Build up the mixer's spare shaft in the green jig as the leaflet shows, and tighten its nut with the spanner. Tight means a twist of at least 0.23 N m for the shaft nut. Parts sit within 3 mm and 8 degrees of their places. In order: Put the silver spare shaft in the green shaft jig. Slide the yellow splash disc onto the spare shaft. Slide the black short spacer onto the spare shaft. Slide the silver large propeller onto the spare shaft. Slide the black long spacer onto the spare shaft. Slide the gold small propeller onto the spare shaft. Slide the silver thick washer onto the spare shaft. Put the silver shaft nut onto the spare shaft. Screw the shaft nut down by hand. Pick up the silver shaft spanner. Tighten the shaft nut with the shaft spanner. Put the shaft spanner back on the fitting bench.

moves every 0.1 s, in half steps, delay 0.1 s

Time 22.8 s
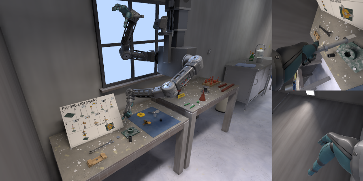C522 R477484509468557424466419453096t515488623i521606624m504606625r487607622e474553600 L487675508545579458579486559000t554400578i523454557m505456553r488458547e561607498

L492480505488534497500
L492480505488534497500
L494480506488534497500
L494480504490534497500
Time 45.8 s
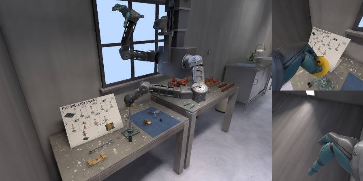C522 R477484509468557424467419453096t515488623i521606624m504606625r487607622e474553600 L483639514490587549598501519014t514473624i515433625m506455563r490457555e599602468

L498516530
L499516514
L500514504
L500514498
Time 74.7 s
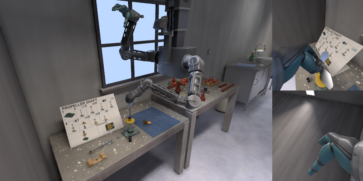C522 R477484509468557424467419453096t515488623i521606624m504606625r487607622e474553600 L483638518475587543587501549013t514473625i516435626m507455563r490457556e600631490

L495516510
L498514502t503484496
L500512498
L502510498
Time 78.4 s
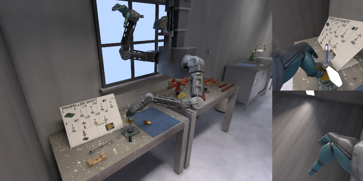C522 R477484509468557424467419453096t515488623i521606624m504606625r487607622e474553600 L488665510473587541585501552034t515487625i515421625m506456574r490459565e612635492

L523496429500502500500t500498500
L509524426500504500500
L495552435502504500500
L488572447502504500500
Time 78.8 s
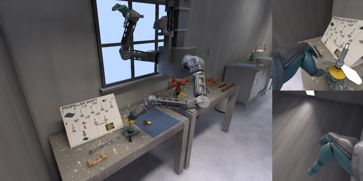C522 R477484509468557424467419453096t515488623i521606624m504606625r487607622e474553600 L490669495474587543586501550032t515485625i515421625m506456574r490459566e616631487

L487584461500504500500
L490586469500504500500
L492588473500504498500
L492586473500504498500
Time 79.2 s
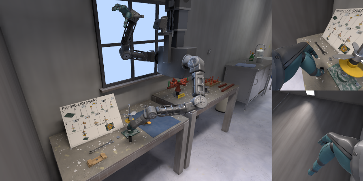C522 R477484509468557424466419453096t515488623i521606624m504606625r487607622e474553600 L488688487476587544588500547032t515485625i515421625m506456574r490459566e610632488

L492574475
L495558482500502500500
L497532490
hold
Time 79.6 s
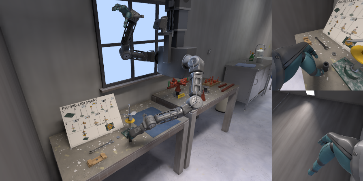C522 R477484509468557424466419453096t515488623i521606624m504606625r487607622e474553600 L487700483477587545589500546032t515485625i515421625m506456574r490459566e605633490

hold
hold
hold
L495508510t500495500i500505500
L488516521
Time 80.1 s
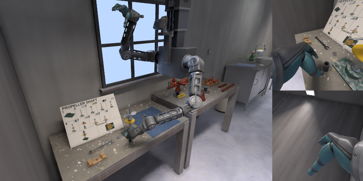C522 R477484509468557424466419453096t515488623i521606624m504606625r487607622e474553600 L486700484477587544589500546031t515485625i515422625m506457574r490459566e604633491

L484522529t500499500i500501500
L484524529t500496499i500505499
L486524523t500500499i500501500
L491524517t500495499i500506499m500500499
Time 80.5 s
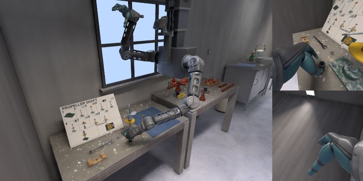C522 R477484509468557424466419453096t515488623i521606624m504606625r487607622e474553600 L483705489477587544589500546025t515481624i515426625m506457574r490459566e600635495

L493518512t501491499i501510499m501500497r500500497
L498514506t501488499i501512498
Lt500503501i500496501m500500502r500500501
L500502500m500500502
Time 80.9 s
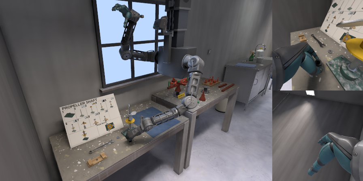C522 R477484509468557424467419453096t515488623i521606624m504606625r487607622e474553600 L482708491477587544589500546011t516472623i516435624m507457571r490459563e598635496

Lt499509501i499490501m500500502
Lt499504500i499497500m500500501
Lt500494500i500505500
L498500498t500493500i500505500
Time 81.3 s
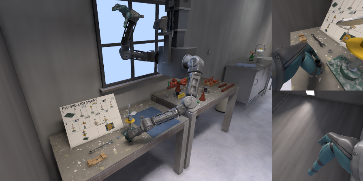C522 R477484509468557424467419453096t515488623i521606624m504606625r487607622e474553600 L482708491477587544589500546025t515481624i515425625m506457574r490459566e598635496

L496502496i500505500
L496500498t500495500i500505500
Lt500496500i500505500
L500500500t500496500i500505500
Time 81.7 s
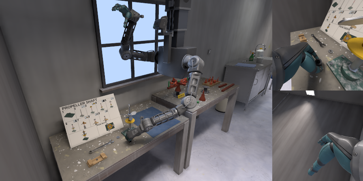C522 R477484509468557424467419453096t515488623i521606624m504606625r487607622e474553600 L482709491477587544589500546013t515473624i515432626m506457574r490459566e598635497

Lt500496500i500506500
Lt500499500i500502500
Lt500494498i501507498m500500499r500500499
Lt501488496i502511496m500500497r500500497
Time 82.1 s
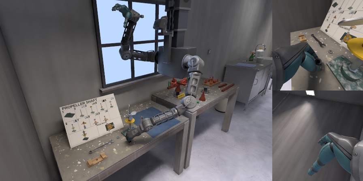C522 R477484509468557424467419453096t515488623i521606624m504606625r487607622e474553600 L482709491477587544589500546010t515471625i515435626m506457574r490459566e598635497

Lt501485495i502514495
Lt501486496m500500497r500500497
L500496500t501486496i502514496m500500497r500500497
L502482500m500500497
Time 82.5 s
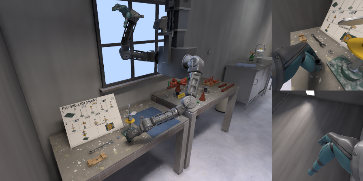C522 R477484509468557424467419453096t515488623i521606624m504606625r487607622e474553600 L482708491477587544589500546009t515470624i516436625m507457570r490459562e598635496

L504466500m500500497r500500497e519492481
L512446497500502500500
L522428496500504500500m500500497r500499497
L534418494500506500500
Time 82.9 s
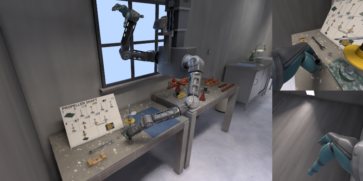C522 R477484509468557424467419453096t515488623i521606624m504606625r487607622e474553600 L484697490477587544589500545009t515470624i516436625m507457567r490459559e604633491

L544416495500506500500
L544412497500506500500m500500497r500499498
L542410503502508500500
L529406510502508500500
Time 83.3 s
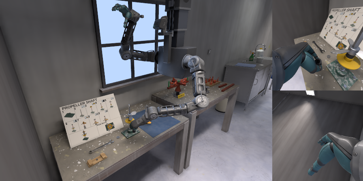C522 R477484509468557424467419453096t515488623i521606624m504606625r487607622e474553600 L494679490479587545591500541009t515470624i516436625m507457564r490458556e617629484

L515404517500508500500m500499499r500499499
L498404526500508500500
L486408533502506500500
L477412536502506500500
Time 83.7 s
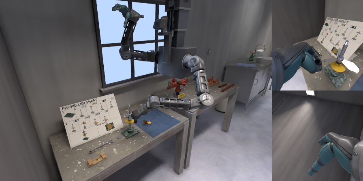C522 R477484509468557424466419453096t515488623i521606624m504606625r487607622e474553600 L495658496482587546593500536009t515470624i516436625m507456563r490457556e617625480

L471414540500506500500
L469414542500506500500
L469416540500508500500
L473428534
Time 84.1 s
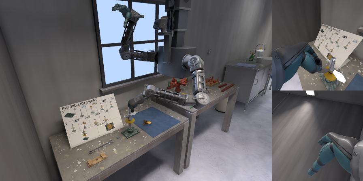C522 R477484509468557424466419453096t515488623i521606624m504606625r487607622e474553600 L489640504484587547595500531009t515470624i516436625m507456563r490457556e607622478

L480446527500504500500
L491472515
L496490504
hold
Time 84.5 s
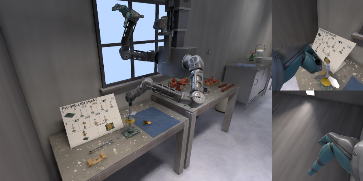C522 R477484509468557424467419453096t515488623i521606624m504606625r487607622e474553600 L486632508485587547596500530009t515470624i516436625m507456563r490457556e602620478

hold
L497502516e496498500
L494504534
L489504547
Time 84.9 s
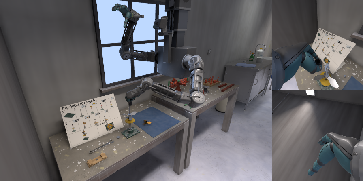C522 R477484509468557424466419453096t515488623i521606624m504606625r487607622e474553600 L485633511485587547596500530009t515470624i516436625m507456563r490457556e601620478

L488506549
L491512539500500498500
L494516522
L497518510
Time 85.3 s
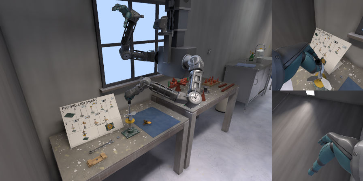C522 R477484509468557424467419453096t515488623i521606624m504606625r487607622e474553600 L483635520486587547596499530009t515470624i516436625m507456563r490457556e598622481

L500516502
L500512500
L500508500t502486496m500499500
L500504500
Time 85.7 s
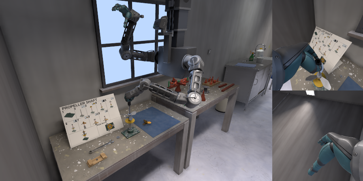C522 R477484509468557424467419453096t515488623i521606624m504606625r487607622e474553600 L483638520486587547596499530010t515470624i516436625m507455563r490457556e598623482

L500502500
hold
hold
L500506500
L500512500
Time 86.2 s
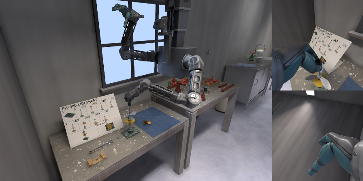C522 R477484509468557424467419453096t515488623i521606624m504606625r487607622e474553600 L483638520486587547596500530010t516470624i516436625m507455563r490457556e599623482

L500518500
L500522500
L500536500
L500552500
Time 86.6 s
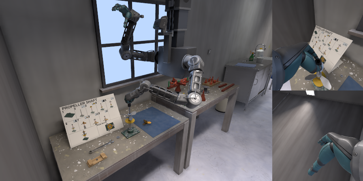C522 R477484509468557424467419453096t515488623i521606624m504606625r487607622e474553600 L483644520486587547596500530010t516470624i516436625m507455563r490457556e600625483

L500564500
L500564500
L500552500
L500536500
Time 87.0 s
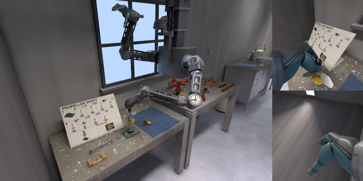C522 R477484509468557424466419453096t515488623i521606624m504606625r487607622e474553600 L483655520486587548596499530010t516470624i516436625m507455563r490457556e602628486

L500522500
L500514500
L500508500
hold
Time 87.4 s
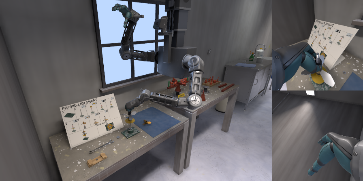C522 R477484509468557424467419453096t515488623i521606624m504606625r487607622e474553600 L483660520485587547596500530010t516470624i516436625m507455563r490457556e603629487

hold
L502502502t501489497i501510497
Lt500496499i500503499
L502502500t500501500i500499500
Lt500503500i500497500
